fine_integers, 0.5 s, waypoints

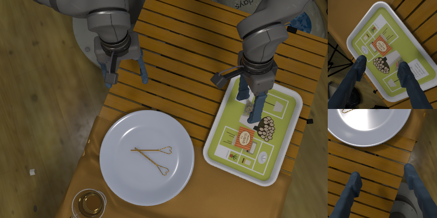R 456 11 137, 27 0 -96, 0 -100 0, 81. L 572 317 156, 44 6 -90, -89 -12 -44, 60. Camera 686 86 959, -16 2 -99, 12 99 0
45614,1062,13720,-31095,-5,-4330,8083,57173,31704,15619,-20875,18156,-4200,5993

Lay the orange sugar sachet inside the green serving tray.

done
